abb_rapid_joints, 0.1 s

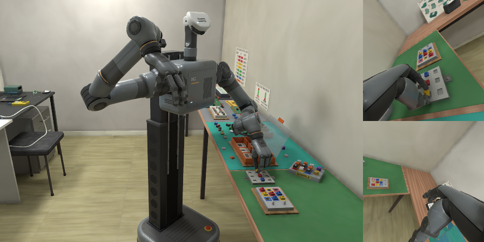R joints -30 76 76 127 98 -98 20, 353 -459 434, 0 0 -100, 100 0 0, 96, tips 17 -13 122, 29 106 123, 6 107 125, -18 107 121. L joints 23 40 -60 121 10 -68 51, 468 16 31, 2 -2 -100, -90 43 -3, 2, tips 16 -33 124, 25 -59 125, 6 -44 69, -13 -40 61. Torso joints 680. Base. Camera 918 -1036 644, -62 71 -34, 74 67 2
T_ROB_R: MoveAbsJ [-30.1,76.3,76.1,127.4,97.9,-98.4,20.1], vmax, fine, tool0;
T_ROB_R: g_MoveTo 96.0;
T_ROB_R: Set_thumb [16.8,-12.7,121.9];
T_ROB_R: Set_index [29.1,106.0,123.5];
T_ROB_R: Set_middle [5.6,107.0,124.6];
T_ROB_R: Set_ring [-18.0,106.8,121.1];
T_ROB_L: MoveAbsJ [22.8,39.5,-59.8,121.4,10.3,-67.8,50.6], vmax, fine, tool0;
T_ROB_L: g_MoveTo 2.1;
T_ROB_L: Set_thumb [15.7,-32.6,123.8];
T_ROB_L: Set_index [24.5,-58.8,125.0];
T_ROB_L: Set_middle [5.6,-43.6,68.8];
T_ROB_L: Set_ring [-13.2,-40.5,61.2];
Set_torso [680.4];
Set_base [0.0,0.0,0.0];

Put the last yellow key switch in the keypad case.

T_ROB_L: MoveAbsJ [24.6,38.9,-58.7,122.6,12.2,-70.7,50.4], vmax, fine, tool0;
T_ROB_L: g_MoveTo 0.0;
T_ROB_L: Set_thumb [17.5,-40.5,122.1];
T_ROB_L: Set_index [24.6,-54.2,123.5];
T_ROB_L: Set_middle [5.6,-43.6,68.9];
T_ROB_L: Set_ring [-13.2,-40.5,61.9];
Set_base [0.1,0.0,0.0];
